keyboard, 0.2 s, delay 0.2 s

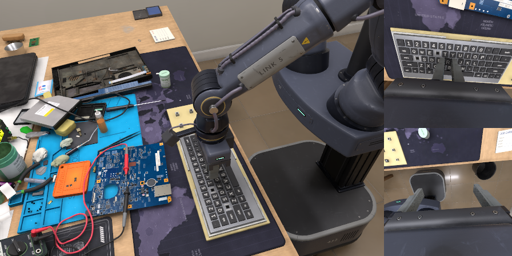R -5 291 967, 0 100 0, -26 0 97, 110. L 16 536 415, 0 100 0, -25 0 97, 14. Base. Camera 596, -4 69 72, 100 6 0

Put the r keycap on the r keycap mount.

L> f6 s4 x14
